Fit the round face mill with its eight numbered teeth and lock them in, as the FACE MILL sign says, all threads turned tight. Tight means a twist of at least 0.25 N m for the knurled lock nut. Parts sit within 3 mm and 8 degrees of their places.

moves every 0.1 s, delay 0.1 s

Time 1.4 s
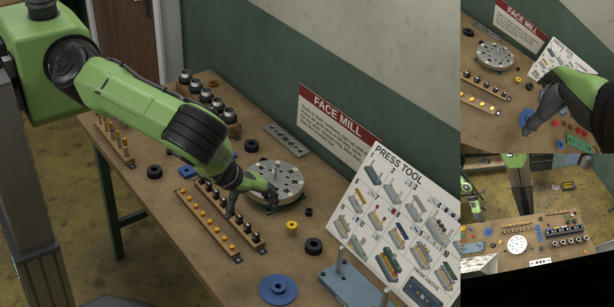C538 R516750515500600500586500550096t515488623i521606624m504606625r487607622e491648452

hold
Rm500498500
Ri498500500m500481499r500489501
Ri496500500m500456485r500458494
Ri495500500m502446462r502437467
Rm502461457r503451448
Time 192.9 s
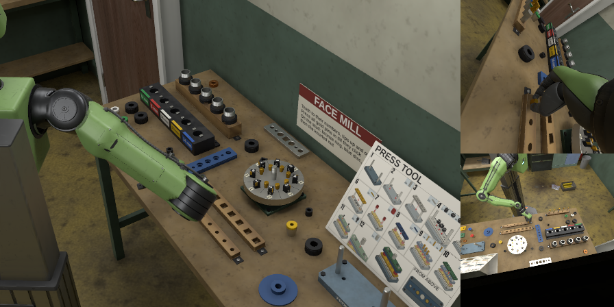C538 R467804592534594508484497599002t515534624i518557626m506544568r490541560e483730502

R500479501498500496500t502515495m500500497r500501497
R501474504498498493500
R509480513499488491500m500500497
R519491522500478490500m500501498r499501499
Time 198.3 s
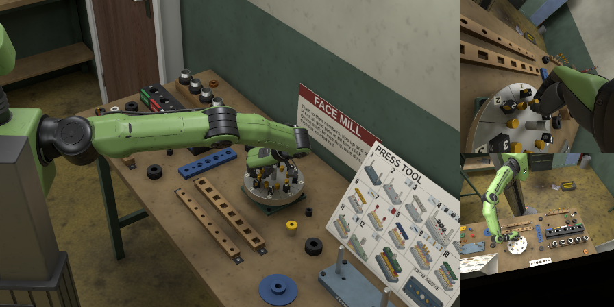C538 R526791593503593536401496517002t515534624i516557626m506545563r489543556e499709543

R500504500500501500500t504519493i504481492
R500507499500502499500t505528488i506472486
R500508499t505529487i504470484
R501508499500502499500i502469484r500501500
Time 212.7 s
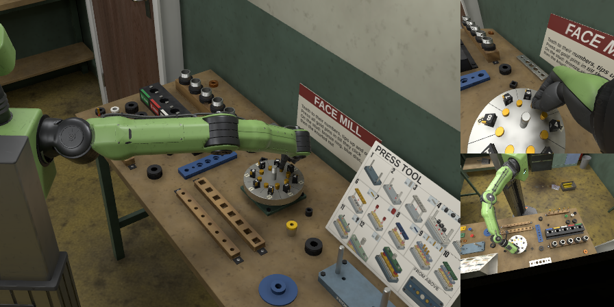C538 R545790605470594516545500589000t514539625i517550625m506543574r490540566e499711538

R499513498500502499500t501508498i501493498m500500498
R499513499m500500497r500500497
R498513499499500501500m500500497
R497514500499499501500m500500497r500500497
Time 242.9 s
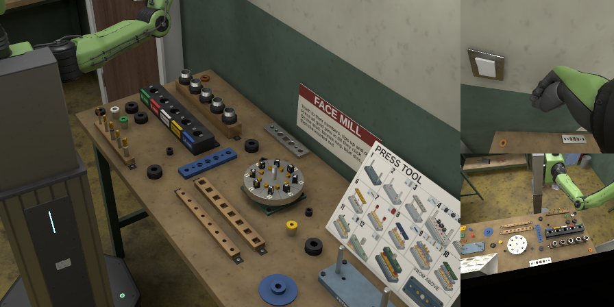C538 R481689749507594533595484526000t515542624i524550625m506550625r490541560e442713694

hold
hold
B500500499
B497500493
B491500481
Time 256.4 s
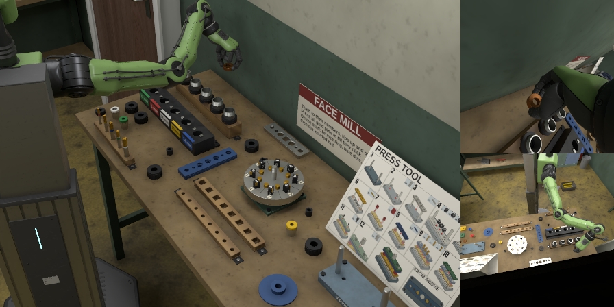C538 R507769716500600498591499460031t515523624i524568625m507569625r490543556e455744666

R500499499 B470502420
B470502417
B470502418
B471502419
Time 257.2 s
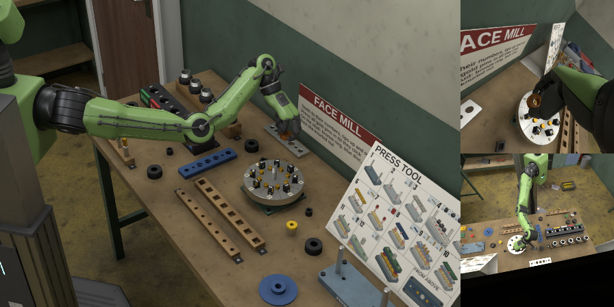C538 R549769611499600498564499423031t515523624i524568625m507569625r490543556e480744588

R498499501 B481501449
B485501459
R498500502 B488501468
R499500502 B492501477
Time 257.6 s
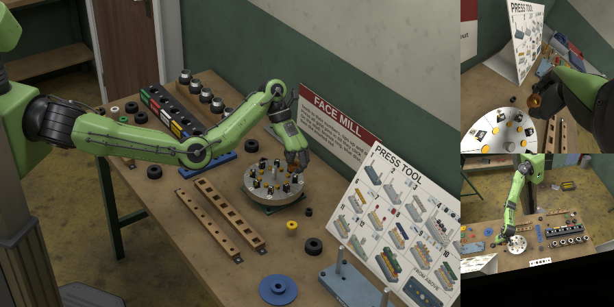C538 R551769576499600499552499415031t515523624i524568625m507569625r490543556e480744561

B496501487
R499500502
hold
hold
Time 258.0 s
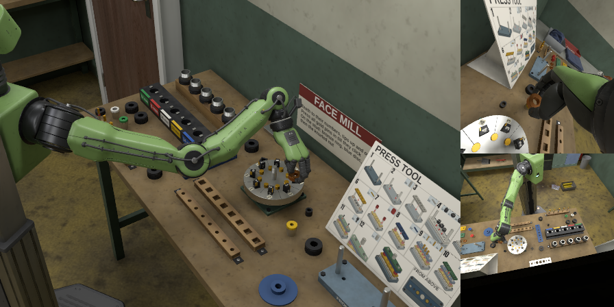C538 R551769569499600499550499413031t515523624i524568625m507569625r490543556e479744554

hold
hold
hold
hold
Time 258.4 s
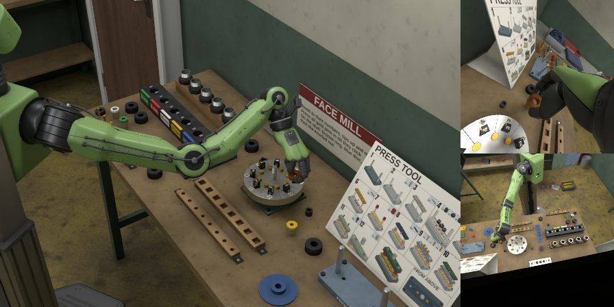C538 R551769569499600499550499413031t515523624i524568625m507569625r490543556e479744554

B500500500
R500494500e500495500
R500486500e500487500
R499478500e500480500
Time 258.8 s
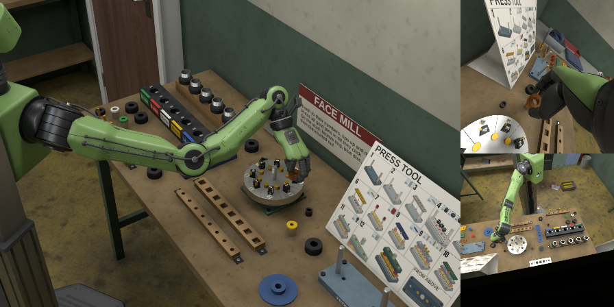C538 R551767569499600499550499413031t515523624i524568625m507569625r490543556e479743554

R499475500e500478500
R500476500e500477500
R500481500e500480500
R500490501e499488500
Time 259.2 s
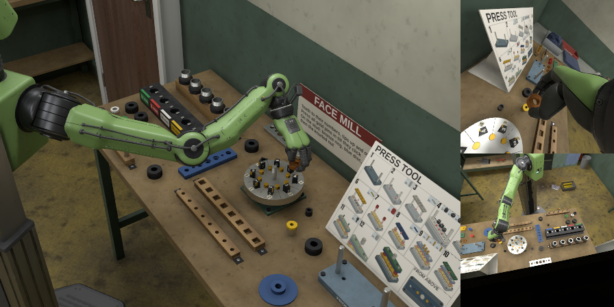C538 R551757569499600499550499413031t515523624i524568625m507569625r490543556e479734553

hold
hold
hold
hold
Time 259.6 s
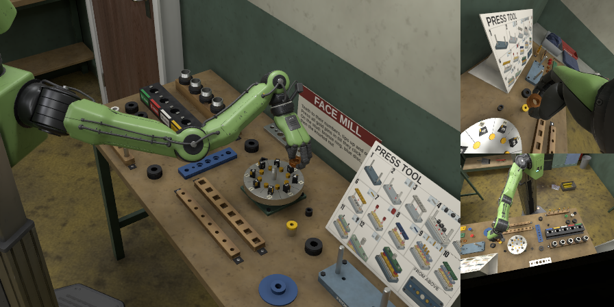C538 R551756569499600499550499413031t515523624i524568625m507569625r490543556e479731554

R498500503498498497500
R497502507496494492500
R500506509494488487500
R504509510492483483500
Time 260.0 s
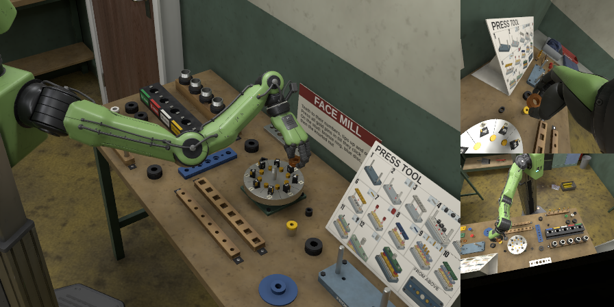C538 R550757570504600496553494415031t515523624i524568625m507569625r490543556e478734552

R506510510491477481500i500494499m499492498
R506510511490473481500
R505509512490470482500
R503507514490469485500
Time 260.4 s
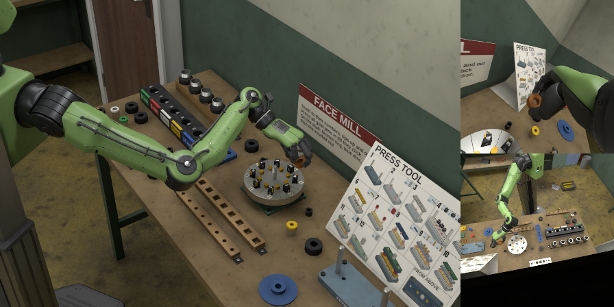C538 R554761575536593489573464442031t515523624i525568626m506569626r490543556e474740538

R501508516489468488500
R499509518489467491500
R497511520490467494500
R495512521490467497500
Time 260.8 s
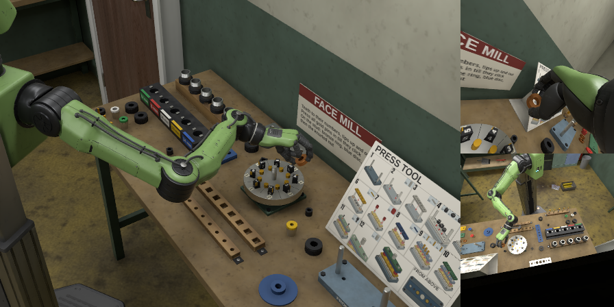C538 R555764580554584495583447482031t515523624i525568626m506569626r490543556e473733521

R497512520490468499500
R501512519490469502500
R501514519491469504500
R497515518492468506500
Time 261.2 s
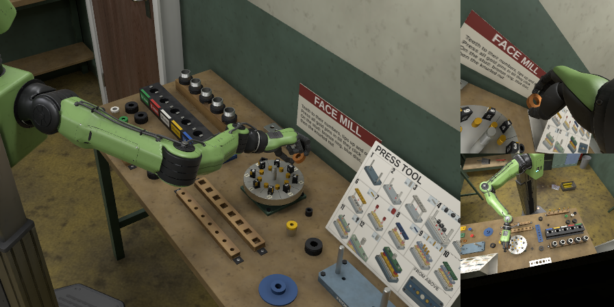C538 R554770590553584510578447534031t515523624i525568626m506569626r490543556e475716516

R495512514492468508500
R492508510493470509500
R490504506493472510500
R486501503492473511500
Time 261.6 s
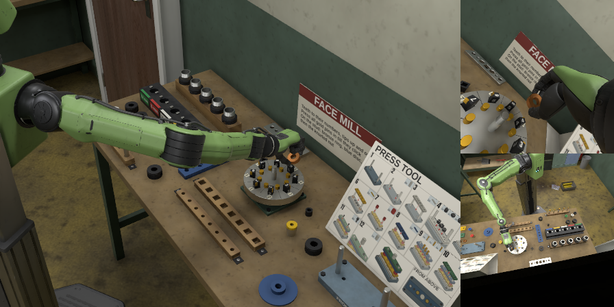C538 R551775596536591521559461571031t515523624i525568626m506569626r490543556e478706519

R482499501490473513500
R478497500488474515500
R479497500486479515500
R482498501486486513500
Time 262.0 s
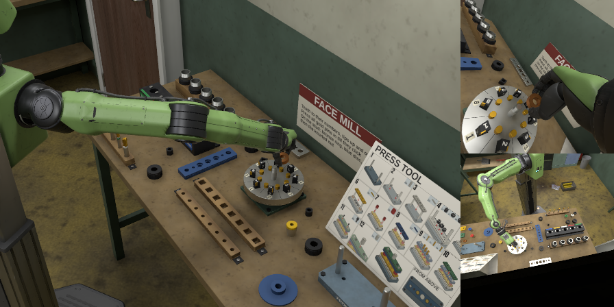C538 R542775596511598515533482593031t515523624i525568626m506569626r490543556e481695529

R489503502489494508500
R496507502494500502500
R499505501
hold
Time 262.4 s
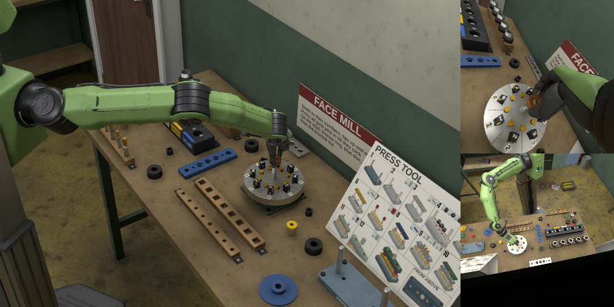C538 R538777596501600502527498596031t515523624i525568626m506569626r490543556e482690539

R500500500500500500500
hold
hold
hold
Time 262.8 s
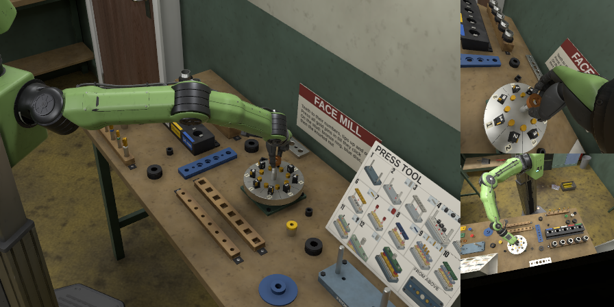C538 R538777596501600502527498596031t515523624i525568626m506569626r490543556e482690540

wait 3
R499505500500503500500
R499510500500506500500
R499510500500507500500
R499506500500505500500
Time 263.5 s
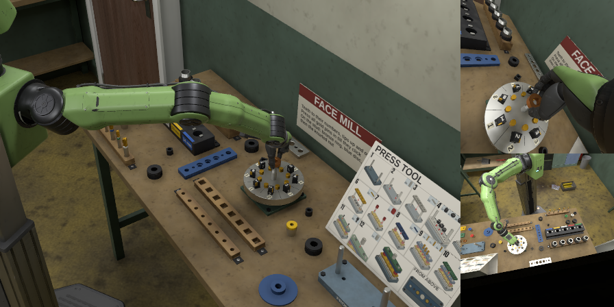C538 R538779596501600502531498595031t515523624i525568626m506569626r490543556e482690539

R500504501500504500500
R500504501500504500500
R500505501500505500500t502515497m500492497
R499505500500504500500
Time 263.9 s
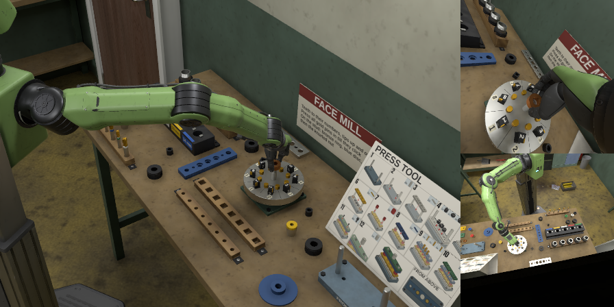C538 R538781596501600502538498593031t515523624i525568626m506569626r490543556e482690540

R500503500500503500500
hold
hold
hold
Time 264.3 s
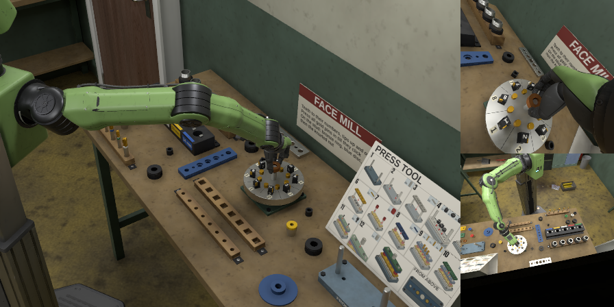C538 R538783596501600501542498591031t516523625i525568626m506569626r490543556e482691540

hold
R500503500500502500500
R500506500500505500500
R499507500500507500500
R499507501500508499500
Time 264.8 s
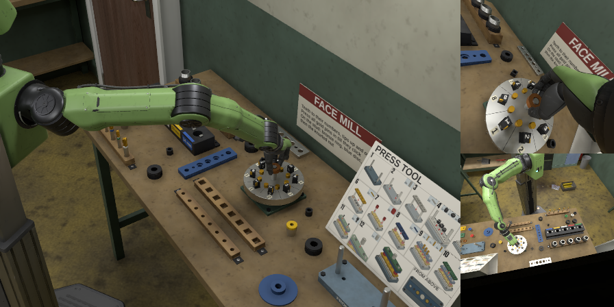C538 R538785596501600501546498589031t516523625i525568626m506569626r490543556e482691540

R500509501500510499500
R500512500499513500500
R500514500499515500500
R500514501500514500500
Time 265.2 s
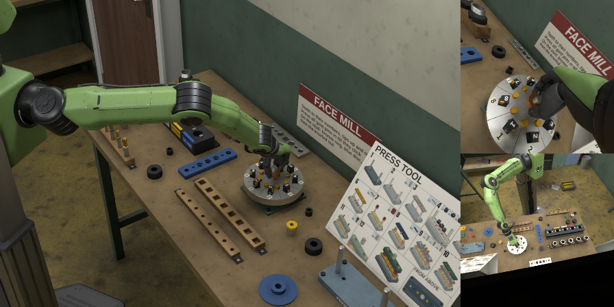C538 R538789596502600500560499580031t516523625i525569626m506569626r490543556e483691542

R499510500500510500500
R499505500500506500500t500511498i499495499m500494498
R499502500t500504499i500498499m500498499
R499501500499502500500t500499500i500501500m500501500
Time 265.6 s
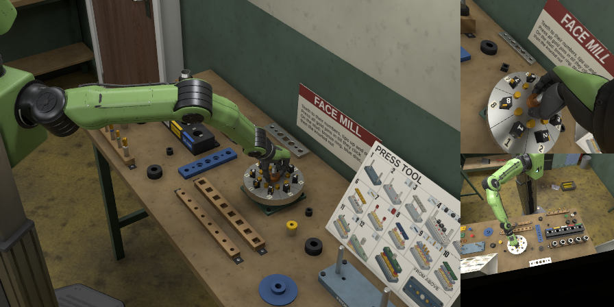C538 R538793596502600500570498572031t516523625i525569626m506569626r490543556e483692545

Rt500498500i500502500m500502500
Rt501497500i500503500m500503500
Rt501496500i500504500m500504500
Rt500496500i500506500m500506500r500498504
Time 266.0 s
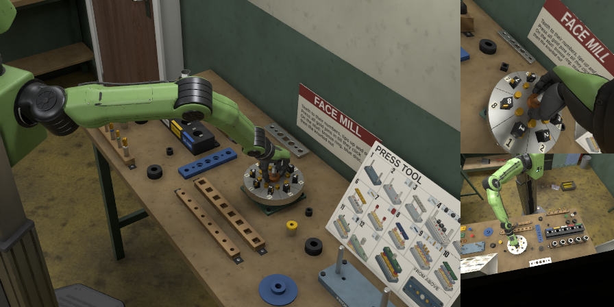C538 R538793596502600499571499570037t516520625i525572626m506572626r490543556e483691547

Ri499505500m500504500r500497506
Rt499499500r500498506
Ri499501500r500500506
hold
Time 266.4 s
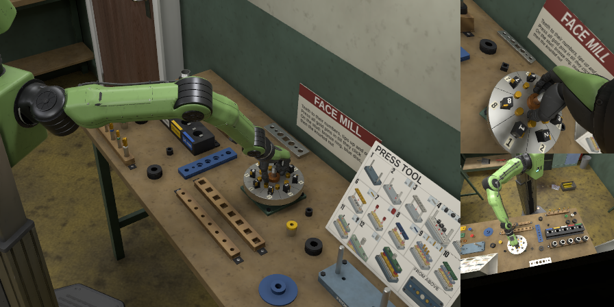C538 R538793596502600499571499571045t516517625i524576626m506577626r490540562e483691547

Rr500500503
hold
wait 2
R500497500
R500491500e500492499
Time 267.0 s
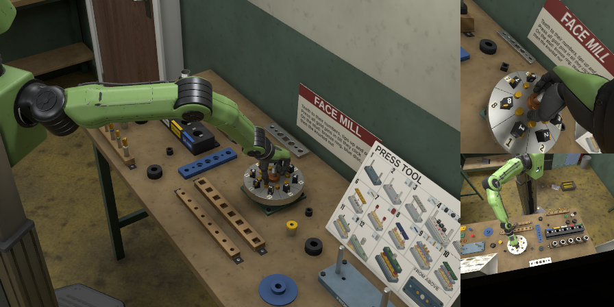C538 R538793596502600499571499571045t515517625i524576626m506577626r490540566e483691546

R500483500e500484499
R500478500e500480499
R499480500e500481499
R499488500e500488499
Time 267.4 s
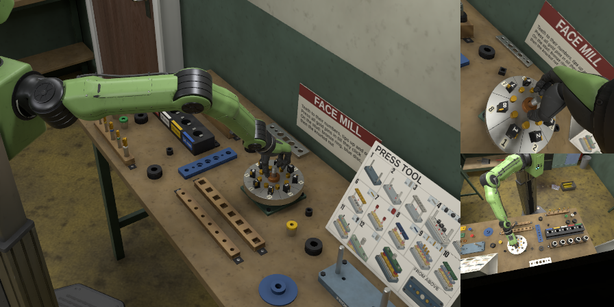C538 R538787596502600500571499571045t515517625i524577626m506577626r490540566e483686546

R499496500500500500500
hold
hold
hold
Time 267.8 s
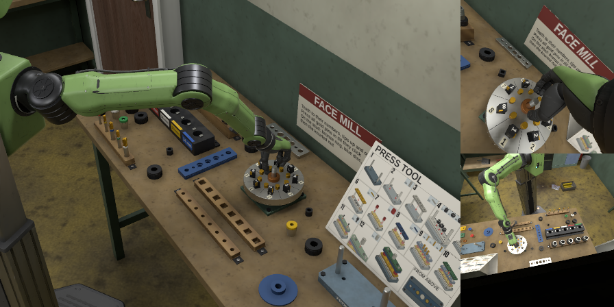C538 R538784596502600500571499571045t515517625i524577626m506577626r490540566e483682546

hold
R501494498502498501500t500496500i500505500m500504500
R502490495503495502500
R506492486502494503500i500503500
R510496477500495504500t500498500
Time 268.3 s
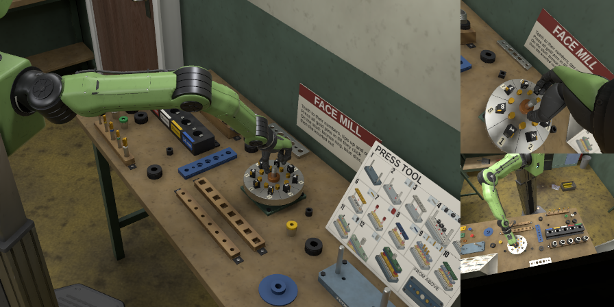C538 R538782595501600502568498573051t515514625i524581626m506580626r490540566e483683543

R512499466499493505500
R510500456499491506500
R507501450499490506500
R505500448499491505500
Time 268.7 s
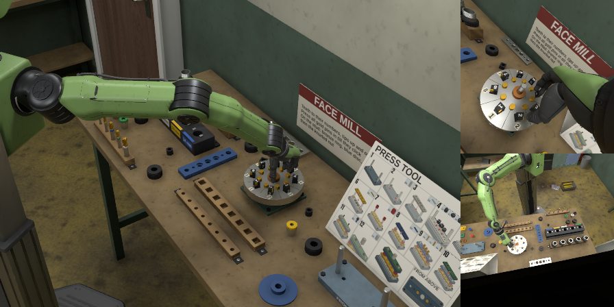C538 R542781584495600501562502579054t515512625i524581626m506581626r490540566e482687535

R503499448499492504500
R502498448499492503500
R500497448499493502500
R499496448500493501500
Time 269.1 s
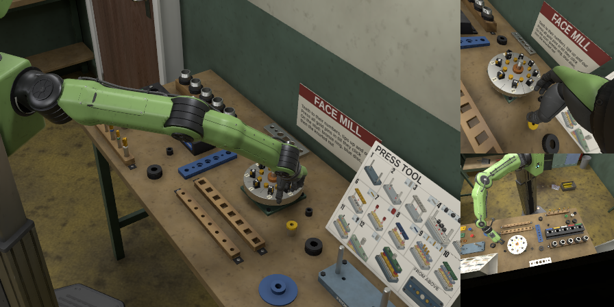C538 R544781562488599500551507586054t515512625i524581626m506581626r490540566e480693526

R497496449500494500500
R495495449500495500500
R493495448501495499500
R492495449501495498500
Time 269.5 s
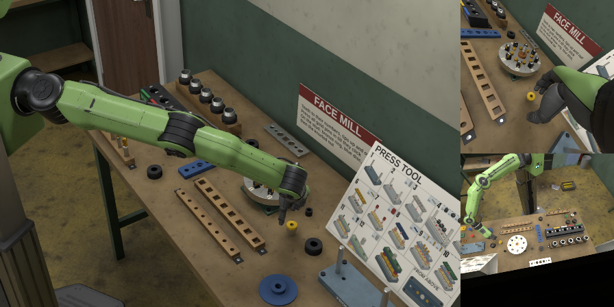C538 R543779537487599498542507591054t515512625i524581626m506581626r490540566e478698519

R492495449501496496500
R492495450501497495500
R491496454501498495500
R490498460500499496500
